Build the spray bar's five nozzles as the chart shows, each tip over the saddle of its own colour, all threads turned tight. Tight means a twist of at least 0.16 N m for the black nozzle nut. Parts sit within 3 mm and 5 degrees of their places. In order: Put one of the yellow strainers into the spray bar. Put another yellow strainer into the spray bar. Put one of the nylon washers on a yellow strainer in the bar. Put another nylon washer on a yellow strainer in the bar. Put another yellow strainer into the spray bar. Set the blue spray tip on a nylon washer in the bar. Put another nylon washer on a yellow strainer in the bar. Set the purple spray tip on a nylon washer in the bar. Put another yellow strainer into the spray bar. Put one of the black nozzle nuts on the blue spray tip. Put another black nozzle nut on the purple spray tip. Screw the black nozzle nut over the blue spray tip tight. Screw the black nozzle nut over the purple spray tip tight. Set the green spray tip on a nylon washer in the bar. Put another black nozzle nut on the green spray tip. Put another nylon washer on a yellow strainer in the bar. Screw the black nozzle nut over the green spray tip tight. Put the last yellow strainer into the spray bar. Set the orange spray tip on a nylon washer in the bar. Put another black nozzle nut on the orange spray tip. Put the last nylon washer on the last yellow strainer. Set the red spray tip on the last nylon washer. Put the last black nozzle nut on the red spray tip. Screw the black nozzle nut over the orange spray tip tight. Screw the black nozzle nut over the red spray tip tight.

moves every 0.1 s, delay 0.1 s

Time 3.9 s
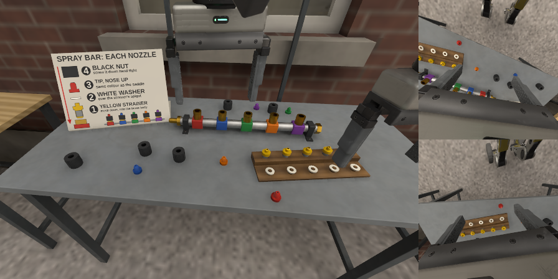C541 R564554298500600500400500492110e617493249 L503540320500600500400500492110e438499292

hold
R500503500 L500503500
R500510500e500509500 L500510500e500509500
R500518500e500518500 L500518500e500518500
R500522500e500522500 L500523500e500523500
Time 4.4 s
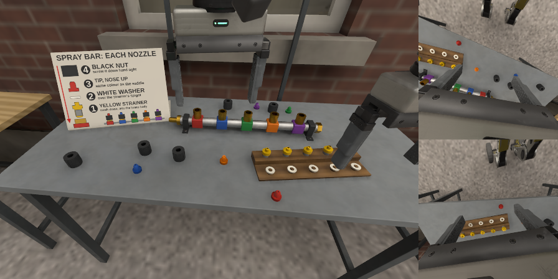C541 R564554298500600500400500492110e617492249 L503541320500600500400500492110e438498292

R500522500e500522500 L500522500e500522500
R500518500e500521499 L500518500e501520499
R500510500e500513499 L500510500e501512499
hold
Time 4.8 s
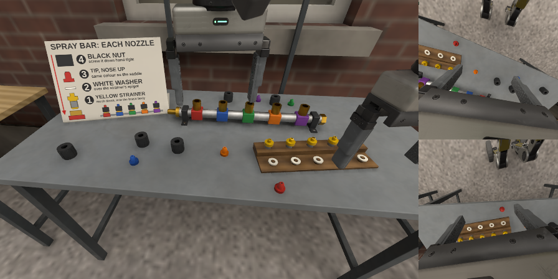C541 R564553298500600500400500492110e617493249 L503540320500600500400500492110e438499292

hold
hold
hold
hold
B505500504
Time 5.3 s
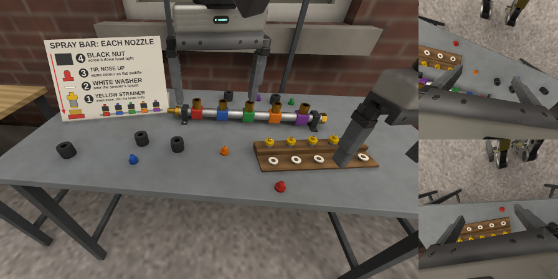C541 R564554298500600500400500492110e617493249 L503540320500600500400500492110e438499292

B518500513
B532501522
B539501527
R499501502 L499501502 B535501524
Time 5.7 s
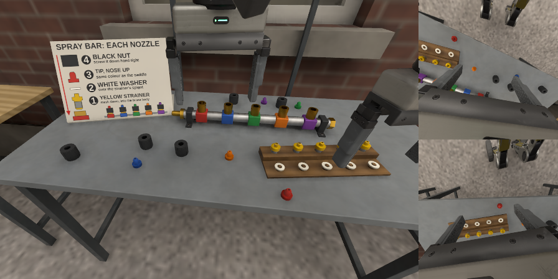C541 R564553298500600500400500492110e617493250 L503540320500600500400500492110e438499293

B521500514
B510500499
R501499497 B513500482
B526499465
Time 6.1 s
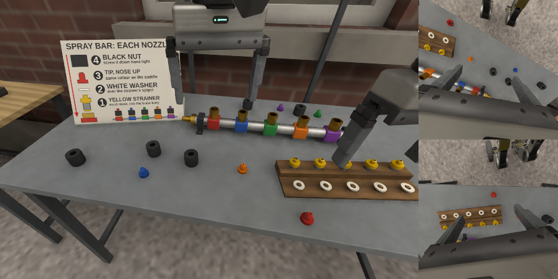C541 R564554298500600500400500492110e617493249 L503540320500600500400500492110e438499292

L501502503 B541498450
R501501502 B551497439
B557497434
L501500500 B557497433
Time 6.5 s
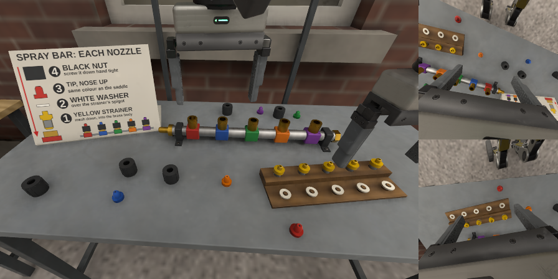C541 R564553298500600500400500492110e617493249 L503540320500600500400500492110e440499297

B553497437
B545497445
B534498458
R500500499 B521499475
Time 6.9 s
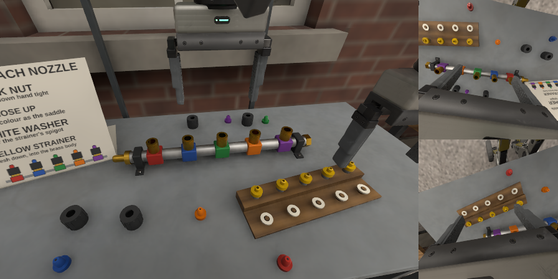C541 R564554298500600500400500492110e617493249 L504540319500600500400500492110e439499294

L499499499
R499499499 L498499499
hold
hold
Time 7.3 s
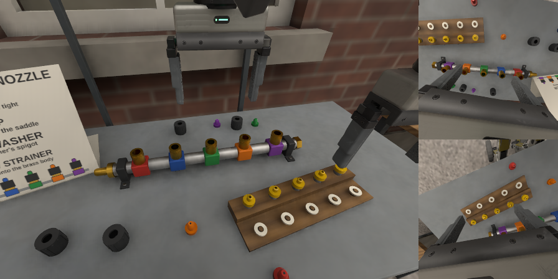C541 R564553298500600500400500492110e617493249 L503540320500600500400500492110e438499292

hold
hold
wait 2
R501500500
R503500500500501500500
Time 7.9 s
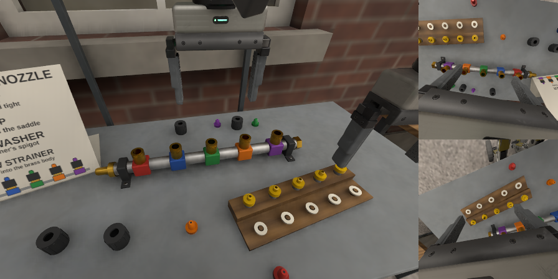C541 R564554298500600500400500492110e617493249 L503540320500600500400500492110e438499292

R505499500501502501500
R507499500501503501500e503503493
R509499499501504501500e502502491
R510498500501505501500e505505490
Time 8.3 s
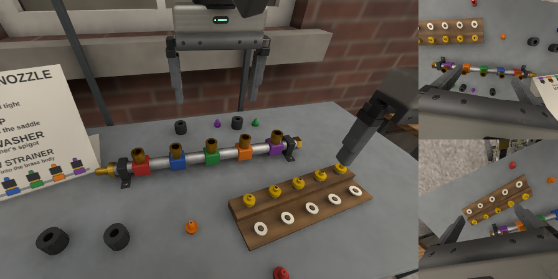C541 R566553298499600501400499495110e618495247 L503540320500600500400500492110e438499292

R512499499501506502500e507509489
R513500499501507502500e507510487
R514500498501507502500e507512487
R514501498501507503500e508514487
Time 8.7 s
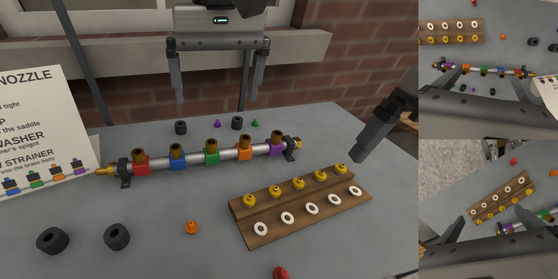C541 R571553298496600503400496503110e621498242 L503540320500600500400500492110e438499292

R513502498501506504500e509516487
R512503498501506504500e509518489
R511504498500506504500
R509506498500506505500
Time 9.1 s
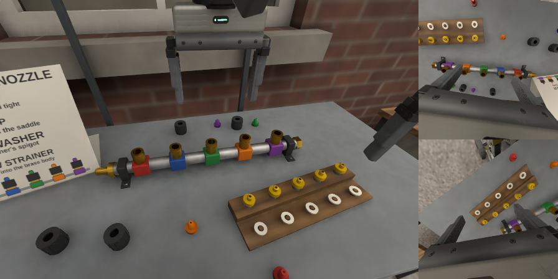C541 R577554297490599505402490514110e625508236 L503540320500600500400500492110e438499292

R507507498500505505500e508525494
R504507499499503505500e508526498
R501508500499502505500e506523501
R499509501499501505500e506524502
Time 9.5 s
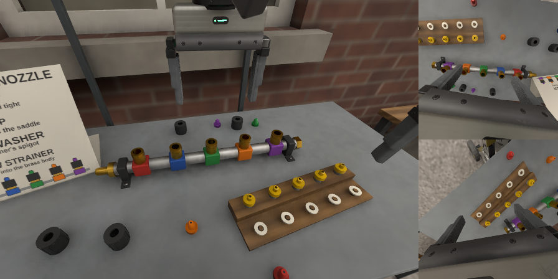C541 R579557296483598505404482520110e628518235 L503540320500600500400500492110e438499292

R497509501499500504500e504523507
R495508503499499503500e503521511
R493507504499498503500e502521515
R492506504499497502500e501518516
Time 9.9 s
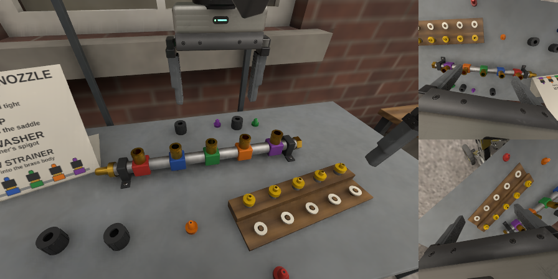C541 R578560297477597504405476520110e630527239 L503540320500600500400500492110e438499292

R491505505499496501500e501513517
R490505505499496499500e499510519
R490504505499495498500e498509520
R491502505499495497500e497506520
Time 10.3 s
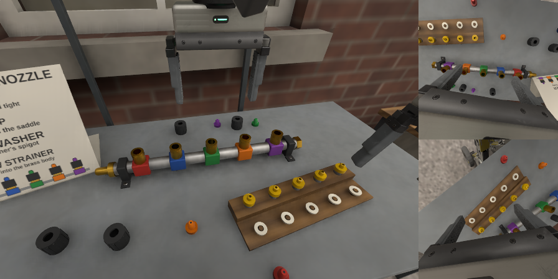C541 R574563299476597501404476515110e629532247 L503540320500600500400500492110e438499292

R492501506500495497500e497501519 Le499498500
R492500505500495496500e496498518 Le500499499
R493499505500496495500e495497517
R495498505500496494500e496494516 Le500499499
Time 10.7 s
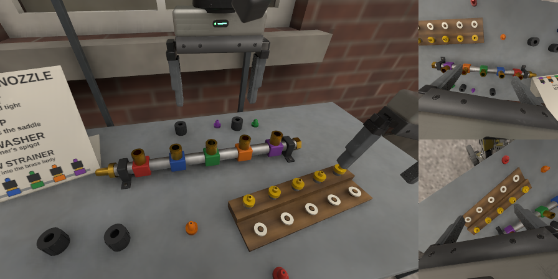C541 R571564301480598499402481509110e628533253 L503541320500600500400500492110e438499292

R497498505501497494500e495494514
R498497504501497494500e496493511
R498497503501497494500e496493511
R499497504501498495500
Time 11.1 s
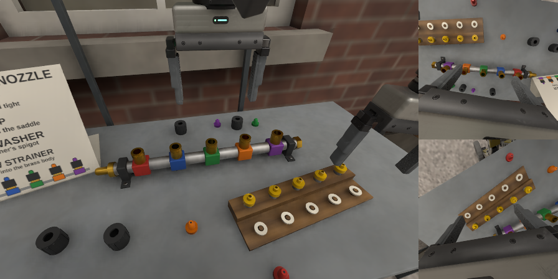C541 R569562303490599498401490503110e626530259 L503540320500600500400500492110e438498292

R500498503501499495500e496491507
R501498503500499496500
R500497502501499497500
R500498501500499497500
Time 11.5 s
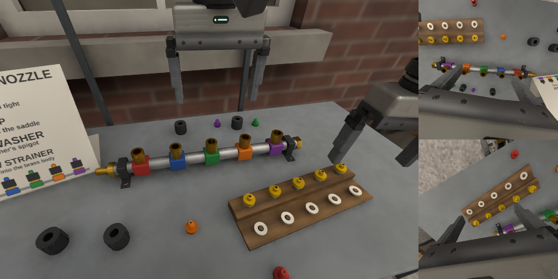C541 R569561305497600499400497501110e625527262 L503540320500600500400500492110e438498292

hold
R500499501
hold
hold
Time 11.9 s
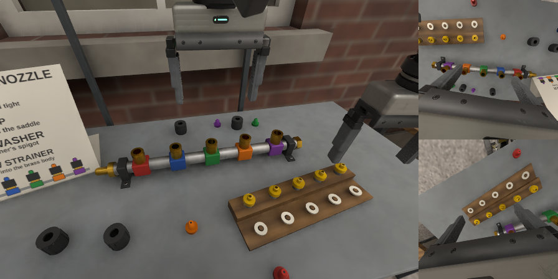C541 R569560305500600499400500500110e624526264 L503540320500600500400500492110e438498292

hold
R505503505501500499460e501497497 L504506498500500500460
R510506512501501499460 L509513495500500500460
R514512519500502500460 L513525493500500500460
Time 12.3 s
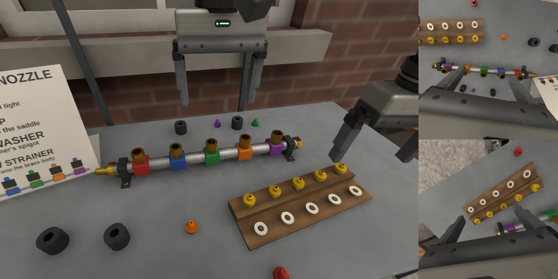C541 R570561307501600500400501500092e625526263 L504542319500600500400500492083e438499292

R517519523500503500468 L516534492500500500475
R519523525500504500500 L518541491
R519523525500504500500 L520544489
R518524525501504500500 L520545490
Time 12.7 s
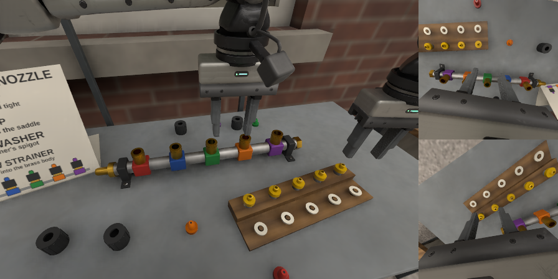C541 R579571318500600500400500506045e624528264 L513559315500600500400500492045e443506296

R517524524501504500500 L519545490
R518525523500504500500 L519546490
R517525523500504500500 L518545490
R515523520 L514537492
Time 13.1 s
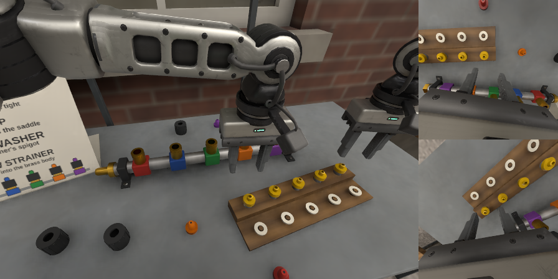C541 R585580327500600500401500511045e624530266 L520577311500600500400500492045e448513298

R511520515501501499500 L509527495
R507514509 L505517498
R503508504 L503509499
L501504499
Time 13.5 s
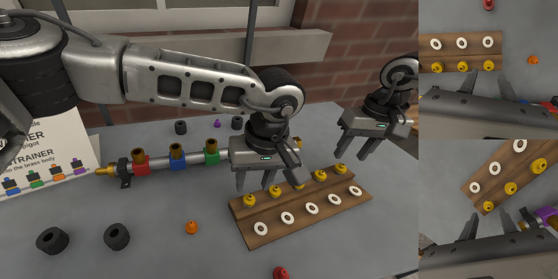C541 R590588333501600500401501513045e623532269 L524588309500600500400500492045e453520299

hold
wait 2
R500500501
hold
R500500500
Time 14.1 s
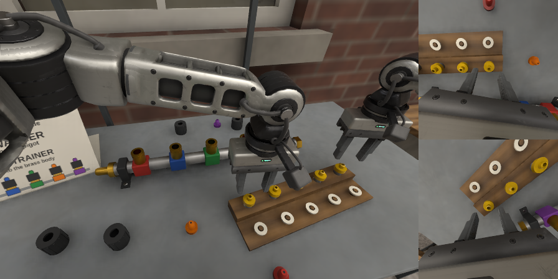C541 R590588333501600500401501513045e623532269 L524588309500600500400500492045e453520299

hold
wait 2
R499506498 L499506499
R499512497 L499512498
R499515498 L499515498
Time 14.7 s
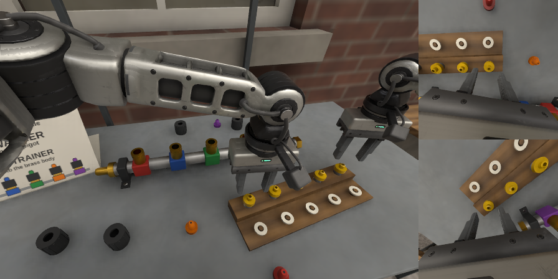C541 R589589333501600501401501513045e623532268 L524589309500600500400500492045e453520300

R500515499 L500515499
R500515500500500501500 L500515500
R500514500 L500514500
R500511500 L500511500
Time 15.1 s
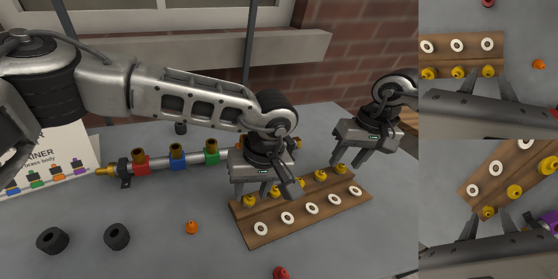C541 R589596332500600500401500513045e623534268 L523596308500600500400500492045e454524300

R500507500 L500507500
hold
hold
R500500500
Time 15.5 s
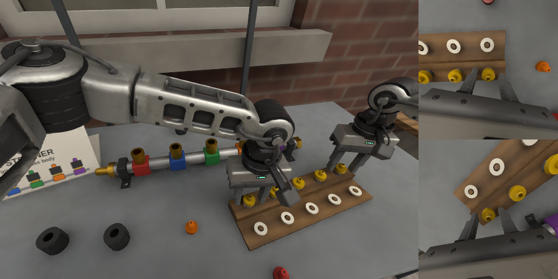C541 R589599332500600500401500513045e623534268 L523599308500600500400500492045e454525300

hold
R500500500500500500478 L500500500500500500478
hold
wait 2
R500498500 L500499500
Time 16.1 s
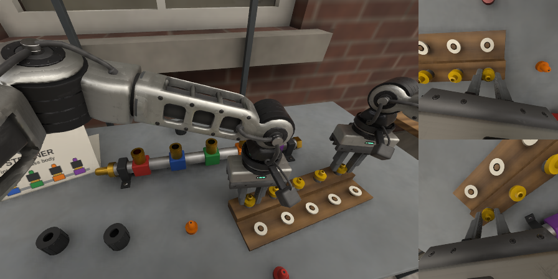C541 R589599332500600500401500513027e623534268 L523599308500600500400500492027e454525300

R500492500500500500496 L500492500500500500496
R498483501 L498483501
R491475505 L491476507
R483472510e491489516 L482473514
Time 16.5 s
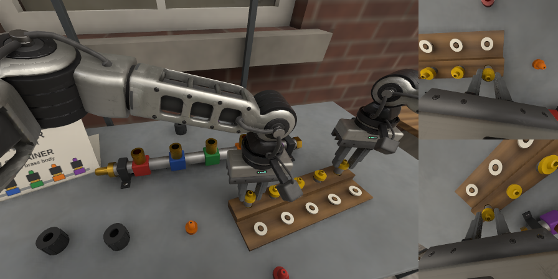C541 R589594332500600501401500513026e623534268 L523594309500600500400500492027e453523300

R476473516 L472473522
R471476519 L464475528
R469478521 L460477530
R469479521 L460478531
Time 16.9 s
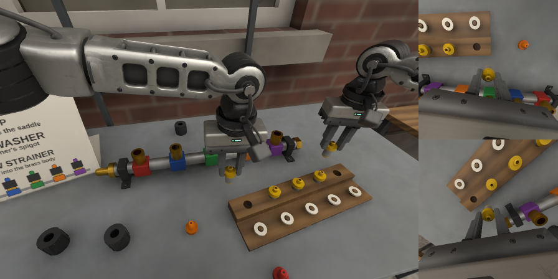C541 R576582341500600500401500513026e616529280 L507582320500600500400500492027e439517299

R468480521 L460479531
R468480522 L459479531
R467481522 L458480532
R468483521 L460483531e482494493
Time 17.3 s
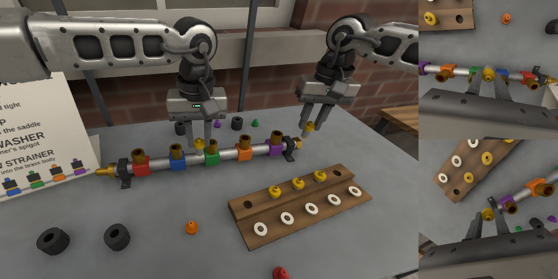C541 R564574349500600500401500513026e607526289 L492574332500600500400500492027e430516297

R473487518e474489518 L468487525
R478491515 L477492518
R486495510501500500500 L486497511
R493500505 L492501506
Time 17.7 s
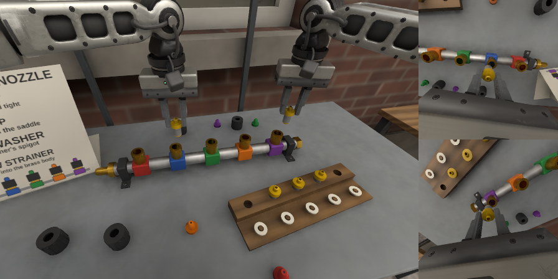C541 R552568356500600501401500513026e595521298 L479568342500600500400500492027e424514295

R498501502
hold
R500500500
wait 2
L500500500
R500502500 L500501500
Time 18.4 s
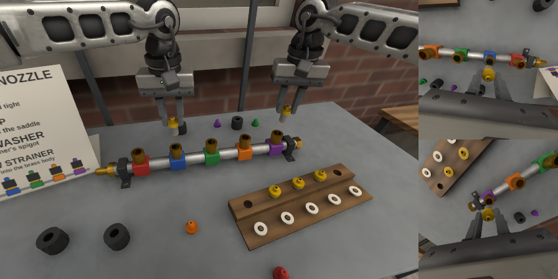C541 R552569357500600501401500513026e594521298 L478569343500600500400500492027e424514295

R499508500 L499508499
R498515499 L498515497
R497518499 L498519497
R498518499 L499518498
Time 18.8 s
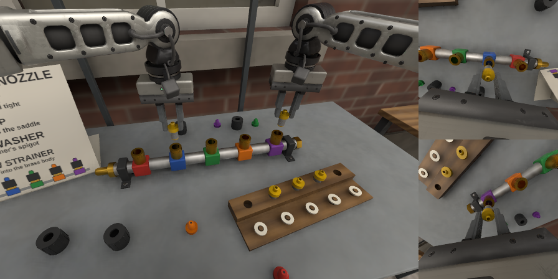C541 R551573357500600501401500513026e594523299 L478573342500600500400500492027e423515295

R500514500 L499514500
R500510501 L499510500
R500509500 L500508500
R500509500 L500509500
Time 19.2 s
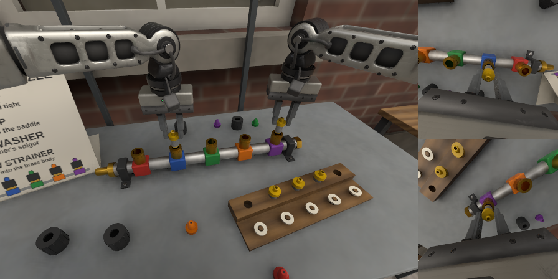C541 R551579357500600501401500513026e595526299 L477579342500600500400500492027e422518296

R500511500 L500512500
R500514500 L500514500
R500513500 L500512500
R500509500 L500509500
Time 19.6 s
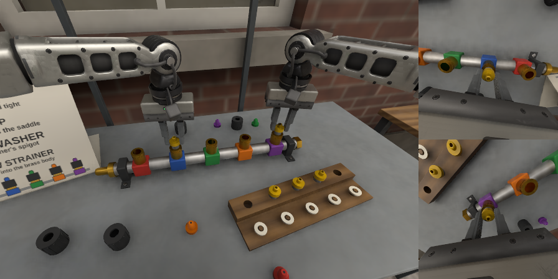C541 R551584356500600501401500513026e595528299 L477584342500600500400500492027e422521296

R500505500 L500506500
R500503500 L500503500
L500501500
R500501500
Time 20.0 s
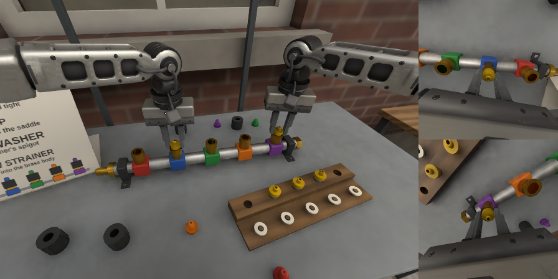C541 R551586357500600501401500513026e595529299 L477586342500600500400500492027e422522297

hold
hold
R500500500500500500518 L500500500500500500518
hold
hold
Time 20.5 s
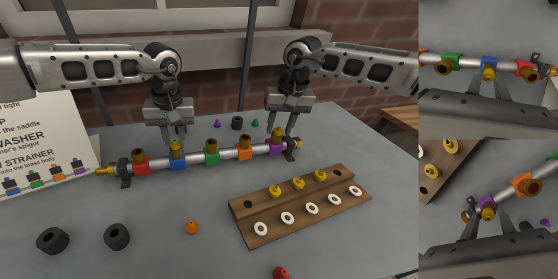C541 R551586357500600501401500513044e595529299 L477586342500600500400500492041e422522297

hold
R500498500 L500498500
R500491500 L500492500
R501484498 L501484499
R505480489 L508478492
